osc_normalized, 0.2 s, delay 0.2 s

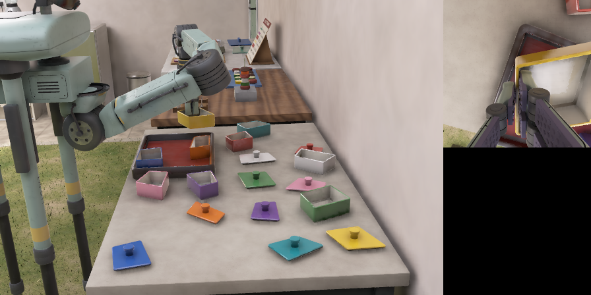R 473 332 945, 1 0 -100, 38 -92 0, 3. Base. Camera 635 -1287 1409, -4 94 -35, 100 3 -4

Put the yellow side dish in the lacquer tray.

[-0.074, 0.001, -0.042, -0.006, 0.005, -0.139, 1.00, 0.000, 0.000, 0.000]
